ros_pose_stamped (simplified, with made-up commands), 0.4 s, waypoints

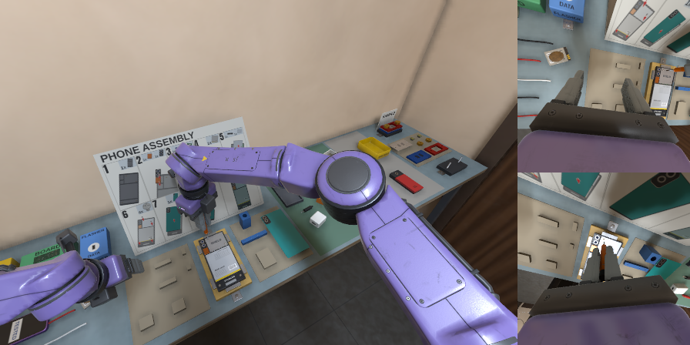R 568 36 901, 0 0 -100, 72 -70 0, 11. L 456 225 909, 49 -3 -87, 22 -96 15, 70. Base. Camera 132 -18 1450, 73 -17 -66, -22 -97 0
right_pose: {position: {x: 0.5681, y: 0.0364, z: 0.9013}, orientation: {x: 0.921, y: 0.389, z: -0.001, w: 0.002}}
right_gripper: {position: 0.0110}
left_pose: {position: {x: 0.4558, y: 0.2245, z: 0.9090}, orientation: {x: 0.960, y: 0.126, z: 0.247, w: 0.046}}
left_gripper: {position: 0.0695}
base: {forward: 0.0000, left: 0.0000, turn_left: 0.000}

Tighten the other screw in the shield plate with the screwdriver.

right_pose: {position: {x: 0.5687, y: 0.0373, z: 0.8945}, orientation: {x: 0.924, y: 0.382, z: 0.000, w: 0.002}}
right_gripper: {position: 0.0000}
left_pose: {position: {x: 0.4557, y: 0.2243, z: 0.9091}, orientation: {x: 0.960, y: 0.126, z: 0.246, w: 0.047}}
